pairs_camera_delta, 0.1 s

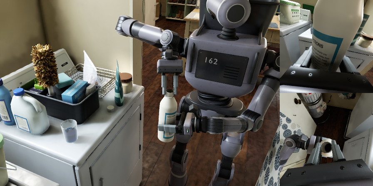R 116 -5 922, -1 100 -5, -100 -1 -3, 31. L 100 122 1004, -93 -2 36, 32 -49 81, 71. Camera 738, 1 -85 -52

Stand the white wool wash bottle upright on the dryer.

R: position x=+0 y=+0 z=+0 rotation rx=+0.0 ry=-0.1 rz=+0.1 grip=-7 | L: position x=+0 y=+0 z=+0 rotation rx=+0.0 ry=+0.0 rz=+0.1 grip=+23
